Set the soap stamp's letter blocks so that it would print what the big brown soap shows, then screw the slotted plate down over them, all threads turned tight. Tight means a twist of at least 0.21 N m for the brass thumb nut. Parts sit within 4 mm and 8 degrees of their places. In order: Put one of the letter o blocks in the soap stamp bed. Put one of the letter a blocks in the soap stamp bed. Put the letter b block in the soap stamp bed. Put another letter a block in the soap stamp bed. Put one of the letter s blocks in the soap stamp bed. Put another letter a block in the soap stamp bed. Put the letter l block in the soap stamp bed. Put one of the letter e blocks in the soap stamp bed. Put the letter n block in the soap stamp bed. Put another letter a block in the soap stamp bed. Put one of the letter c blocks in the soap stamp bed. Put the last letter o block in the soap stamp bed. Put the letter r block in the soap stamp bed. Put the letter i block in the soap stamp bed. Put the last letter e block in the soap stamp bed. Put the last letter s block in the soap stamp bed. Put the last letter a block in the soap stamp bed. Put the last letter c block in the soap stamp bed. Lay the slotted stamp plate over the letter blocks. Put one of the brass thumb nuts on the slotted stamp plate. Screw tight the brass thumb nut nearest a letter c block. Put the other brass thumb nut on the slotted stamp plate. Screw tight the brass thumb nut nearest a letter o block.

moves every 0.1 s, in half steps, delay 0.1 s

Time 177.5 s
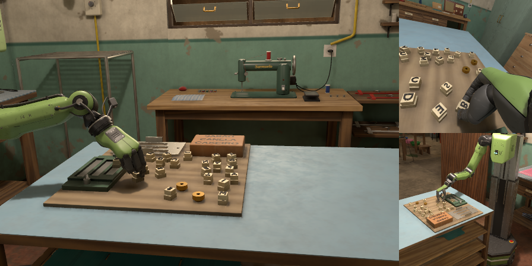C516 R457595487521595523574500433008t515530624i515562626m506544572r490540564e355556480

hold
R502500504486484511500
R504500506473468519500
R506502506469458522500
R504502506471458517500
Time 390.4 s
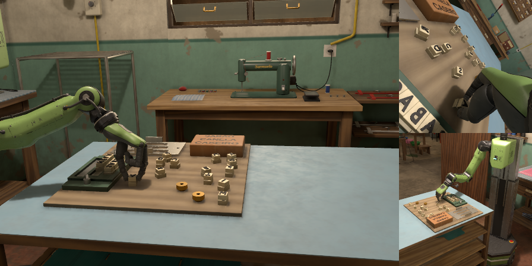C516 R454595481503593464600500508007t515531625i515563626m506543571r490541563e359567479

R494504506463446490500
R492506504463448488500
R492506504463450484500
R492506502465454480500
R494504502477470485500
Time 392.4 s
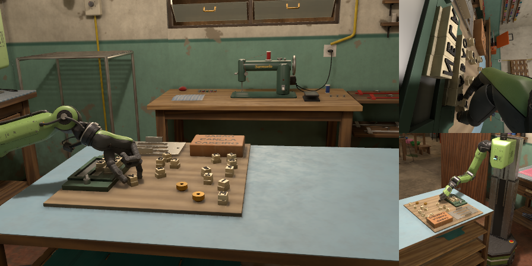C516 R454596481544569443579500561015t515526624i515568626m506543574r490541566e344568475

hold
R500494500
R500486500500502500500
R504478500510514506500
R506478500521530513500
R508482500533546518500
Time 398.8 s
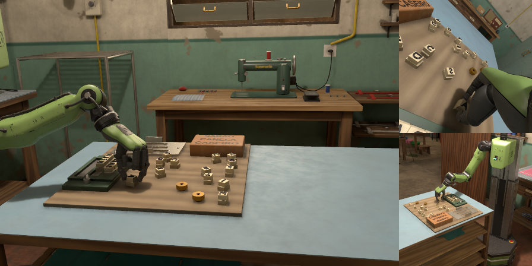C516 R454594480496599486595500470015t515525625i515568625m507544574r490541566e363566478

R500476498512524495500
R500478498512526495500
R500490500508514498500
R500498500
R500500500500500500500
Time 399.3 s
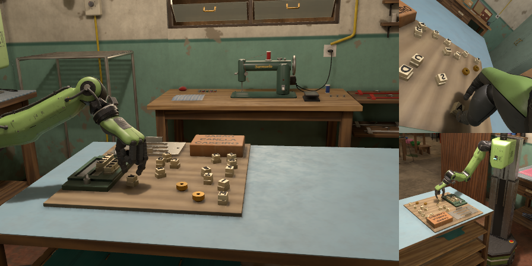C516 R455591480497600494590500457015t515525625i515568625m507544574r490541566e365565477

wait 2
R498516498502502498500
R498530498504504498500
R498524498
R500508500
hold
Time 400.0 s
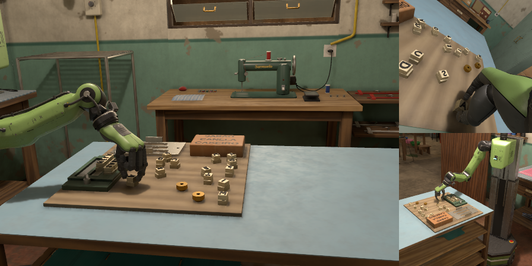C516 R454595480498600496590500456015t515525625i515568625m507544574r490541566e363565477

hold
Rt500505500i500497500
Rt500506500i500496500
Rt500506500i500496500
Rt500505500i500496500
Rt500505500i501496500
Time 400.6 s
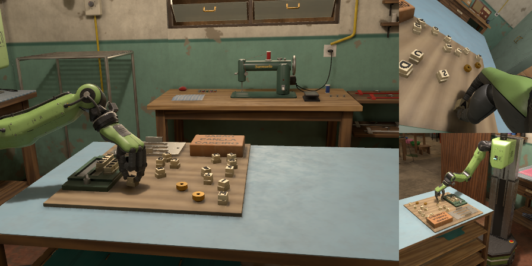C516 R454595480498600496590500456008t515531625i515565625m507543574r490541566e363565477

Rt500503499i500498499
Ri500498499m500500498r500500499
Rr500500498
Rm500500497
Rr500500498
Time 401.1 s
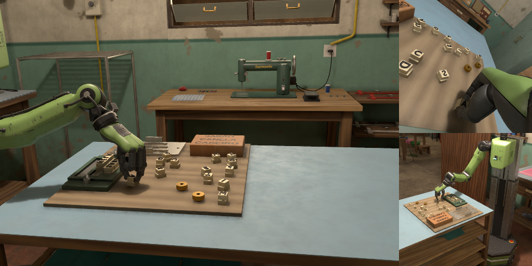C516 R454595480498600496590500456007t515532624i515564625m507544572r490541564e363565477

hold
R500496500500502500500
R500478500500504500500
R498456502500506500500
R482442511498502498500
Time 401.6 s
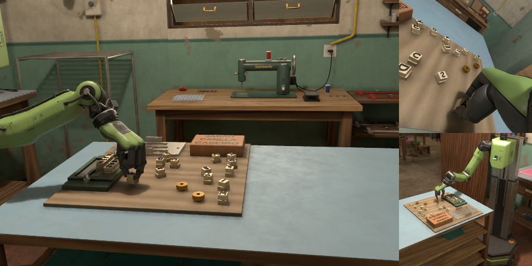C516 R454590480498600496588500453007t515532624i515564625m507544571r490541563e365565477

R461442520496494494500
R431464531494480492500
R412486542492470490500
R412498544494468490500
R424502540496470490500
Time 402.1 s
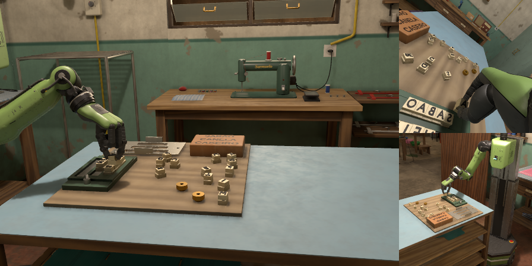C516 R437582488507599491595491470007t515532624i515564625m507544571r490541563e348567473

R443508531496476492500
R459510522498482496500
R479508513500490498500
hold
hold
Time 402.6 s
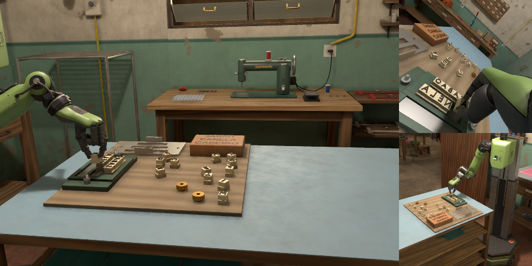C516 R428583493513599490598486484007t515532624i515564625m507544571r490541563e336567471

hold
R500512502502500500500
R498522500504500500500
R498526500504502500500
R500524500504500500500
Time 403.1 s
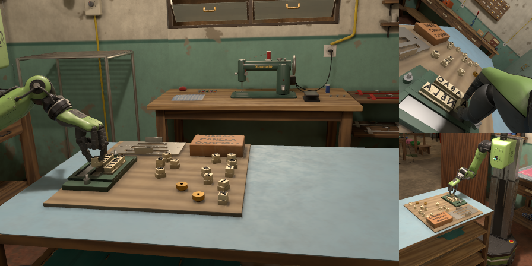C516 R428587493513599492598486483007t515532624i515564625m507544571r490541563e334567471

R500520502
R500514502502500500500
R496508502
R494504502502500500500
R498502504498500504500
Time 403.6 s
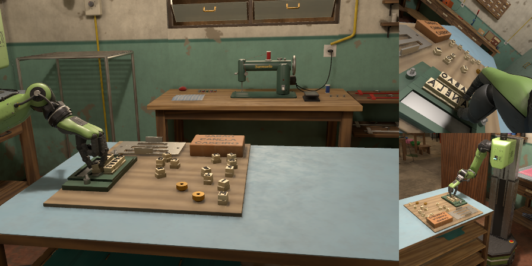C516 R427590493513599494598486483007t515532624i515565625m507544571r490541563e332567471

R504504504495500512500
R508504504493500516500
R508504502495500516500
R506502502496500510500
hold
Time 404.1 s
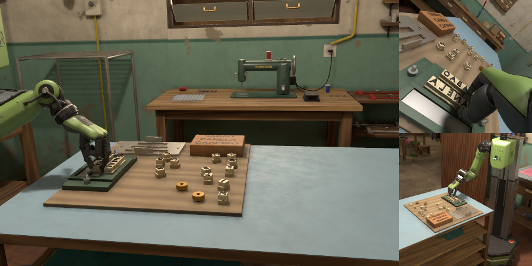C516 R428591494501599490599497484007t515532624i515565625m507544571r490541563e339569477

R500500500
hold
Rt501501500
Ri500499500
Rt500499500i500501500
Rt500498500i500502500
Ri500502500
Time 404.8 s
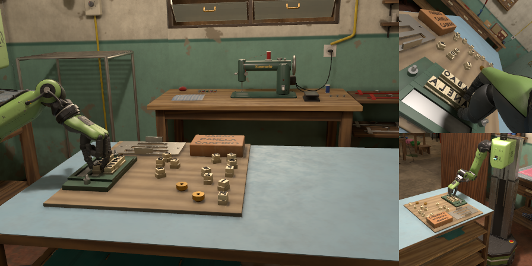C516 R428591494501599490599497484009t515531624i515566625m507544571r490541563e339569477

hold
Rt500497500i499500500m500500501r500500501
Ri500499500m500500502r500500502
R500498500r500500503
R500494500m500500502
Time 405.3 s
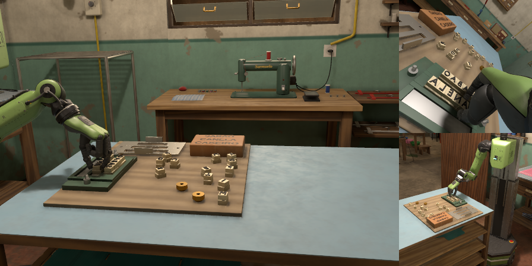C516 R428591494501599490599497484012t514528624i515566625m507543572r490540564e339569477

R500486500
R500478500498500500500m499500502
R504472502
R520474507500502500500
R541482512504502500500
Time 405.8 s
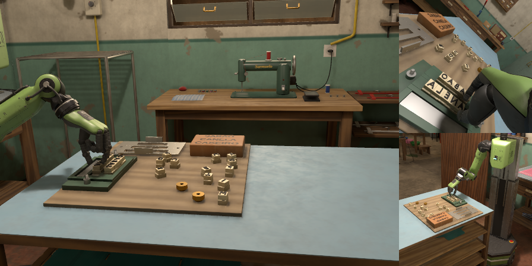C516 R429586494501599488599497483012t514528624i515566625m506543574r490541566e343570478

R569492521506502502500
R593496526508500502500
R610498531508500502500
R614500533510498500500
R616500535510498500500
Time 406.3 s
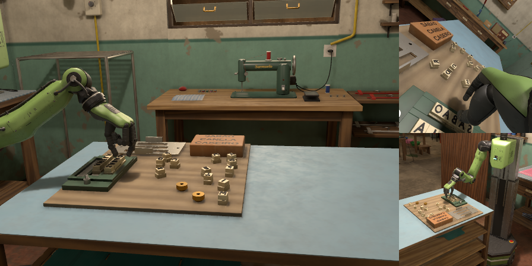C516 R451585501500600495598499482012t514528624i515566625m506543574r490541566e366569491

R612500533510500500500
R602500529508500498500
R585506524508500498500
R557518515
R530530507
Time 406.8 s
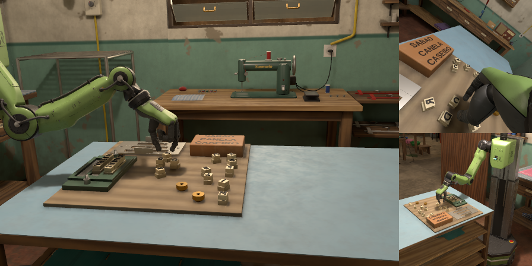C516 R478586509500600503599501483012t514528624i515566625m506543574r490541566e385560501

R512524501
R502508500500500498500
hold
R500500500500500500500
R500500500
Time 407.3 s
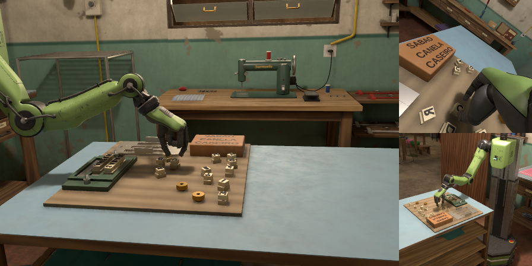C516 R480589509500600503599500483012t514528624i515566625m506543574r490541566e386560501

R500502500t501498500i500502500
R500512500496494500500
R500522502494490500500
R498526502494492500500
R500522500498496500500
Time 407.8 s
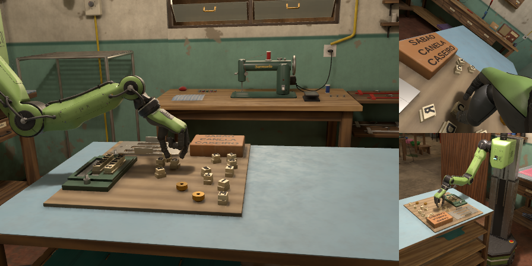C516 R480592509500600501599500488015t515526624i515568625m506544575r490541566e385561501

R500514500
hold
hold
hold
Rt500506500i500495500
hold
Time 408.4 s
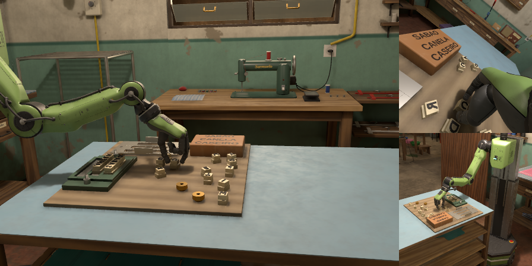C516 R480595509500600500599500489014t515527624i515567625m506544575r490541566e384561501

Ri500495500
Rt500505500i500495500
Rt500502499i500497499m500500499
Rt500502499m500500498r500500498
Rm500500497
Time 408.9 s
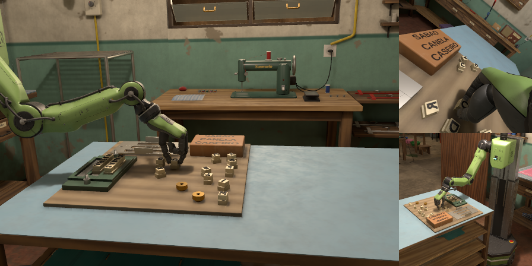C516 R480595509500600500599500489008t515530624i515563625m506544574r490541565e384561501

Rt500503499r500500498
Rm500500498r500500498
hold
hold
R500476500
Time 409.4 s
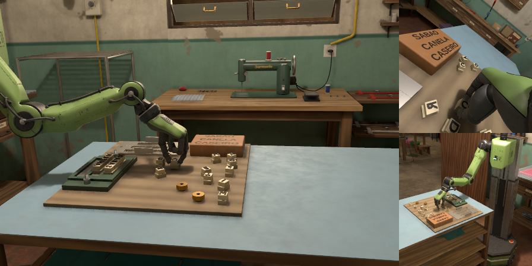C516 R480595509500600500599500489008t515531624i515563625m506544571r490541562e384561501

R496452498500502500500
R481440483500508500500
R462446464500516500500
R439468441500524500500
R422490426500532502500
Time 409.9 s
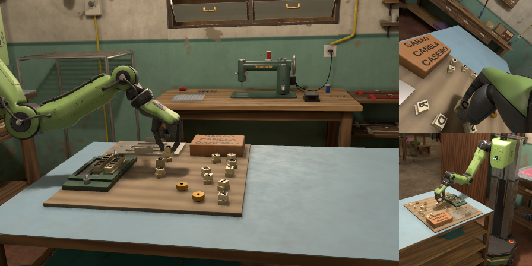C516 R473583502500600500598500478008t515531624i515563625m506544571r490541562e381562495

R416502422500536502500
R423508430500534500500
R448530452500520500500
R475552475
R492556490500498502500
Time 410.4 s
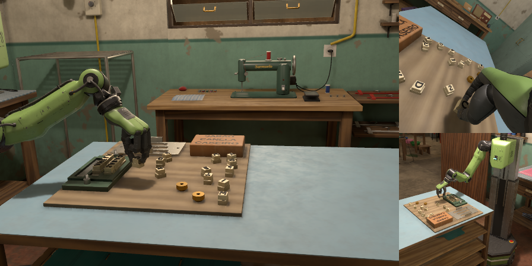C516 R457589487500600500590500457008t515531624i515563625m506544571r490541562e366566482

R498546496
R500524500500496500500
hold
hold
hold
R500502498514522491500
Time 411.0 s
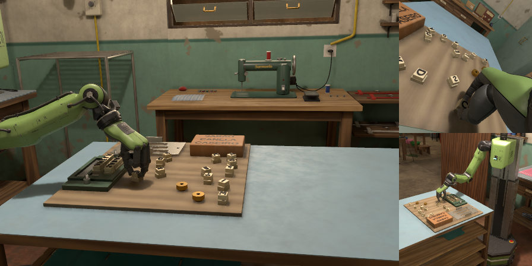C516 R456595487500600500591500459008t515531624i515563625m506544571r490541562e364567482

R498502496527542483500
R494502494533548476500
R492504494533544474500
R496502496521528483500
hold
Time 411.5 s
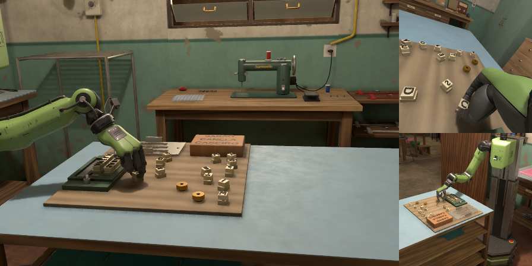C516 R456595487520596521572500431008t515531624i515563625m506544571r490541562e357567478

hold
R500502500500500500500
R500500500
Rt501502500i500498500m500500499
Rt500501500i500499500m500500499
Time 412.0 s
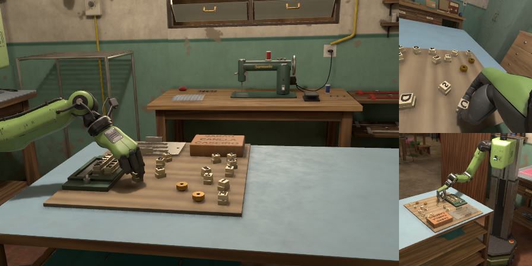C516 R456595487522595522571500429008t515531624i515563625m506544571r490541562e357567478

Rt500499500i500501500m500500501
Rt500498500i500502500m500500501
Rt500497500i500503500
Ri500503500
Rt500498500m500500501r500500501
Rm500500502r500500502
Rt500499500i499501500r500500503
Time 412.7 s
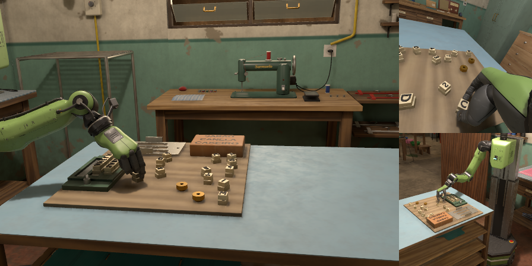C516 R456595487522595522571500429013t515527624i516567625m506544572r490541563e357567478

Rt500499500
Rm500500501
R500494500
R500486500496498502500
R502478502486486511500
R504478506475470519500
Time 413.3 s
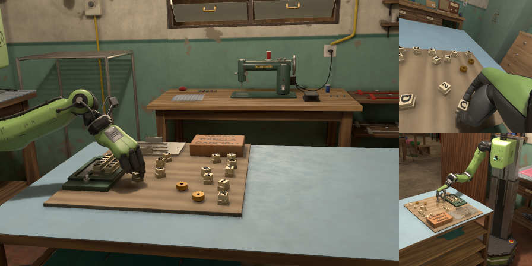C516 R456594486520596520572500430014t515526624i515568625m506544574r490541565e359567478

R506484508465454524500r500500501
R506492508459440524500
R504498508457432520500
R500500508457430516500
R498500508456430508500
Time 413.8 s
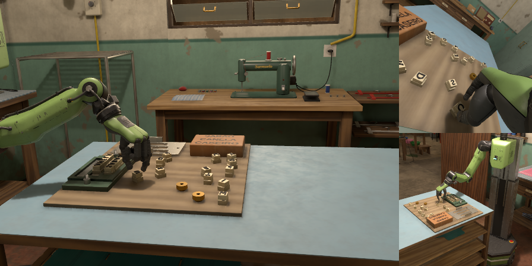C516 R456591487498599490596499473015t515526624i515568625m506544574r490541566e365567483

R496500510456430502500
R494502510454430496500
R494504508456436492500
R496502504472460493500
R498500502490486498500
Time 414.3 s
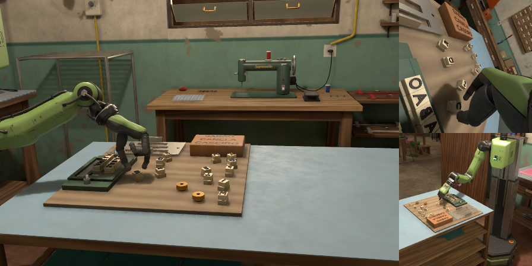C516 R456591487516588455594500534015t515526624i515568625m506544574r490541566e358569483

R500500502498498500500
hold
R500500500498498498500
R498502502488484495500
R496506502475468489500
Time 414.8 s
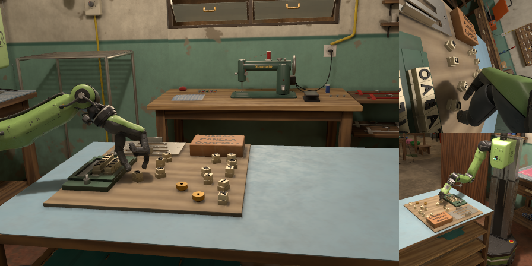C516 R456591488520586452592500538015t515526624i515568625m506544574r490541566e357569483

R494510504471460483500
R494512502471462481500
R496520500481474485500
R498524500492488492500
R500518500498496498500
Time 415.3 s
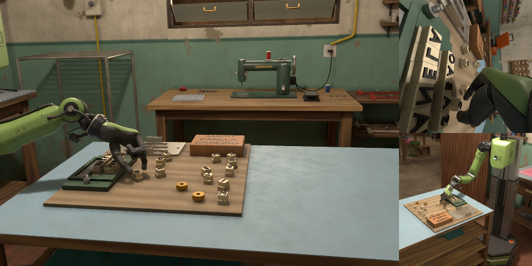C516 R456594488545570444578500563015t515526624i515568625m506544574r490541566e347570481

hold
hold
hold
Rt500505500i500495500
hold
Ri500494500
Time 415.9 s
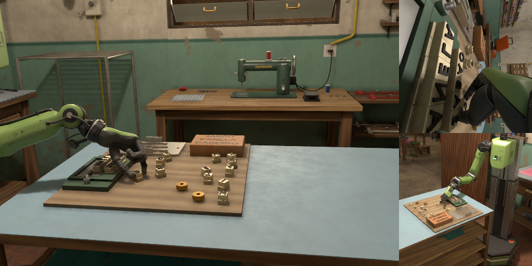C516 R456595488546570445577500563010t515530624i515564626m506544574r490541566e347571481

Rt500504500i501494500
Rt500501499i500497499
Rt500502499m500500499r500500498
Rm500500498r500500497
Rm500500497
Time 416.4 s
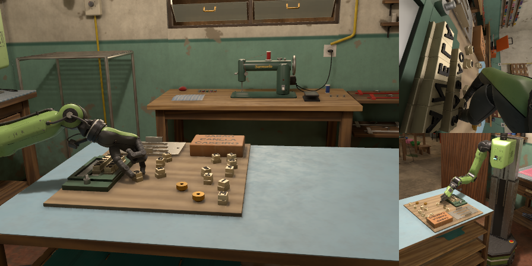C516 R456595488546570445577500563009t515530624i515562625m506544573r490541565e347571481

Rr500500498
hold
hold
R502498500512516509500
R506498500527534519500
R508496500533542520500
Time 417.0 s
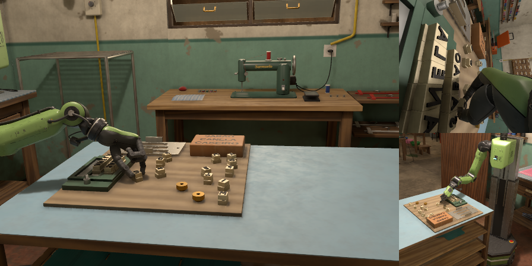C516 R456595488534577447584499554008t515530624i515562625m506544571r490541563e351570483

R508498498533544518500
R506498496533546514500
R506498496533546510500
R506498494532548506500
R504498494532548504500
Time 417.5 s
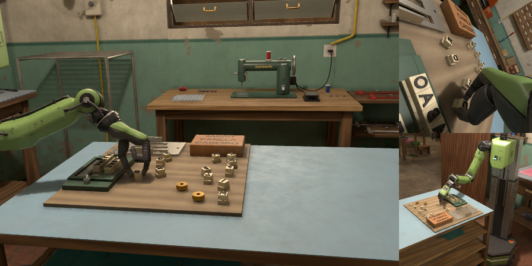C516 R457595488505594466599500515008t514530624i515562625m506544571r490541563e362568484

R502498494530548503500
R502498494530548499500
R502498494530550495500
R500500494530550493500
R498500494530548491500
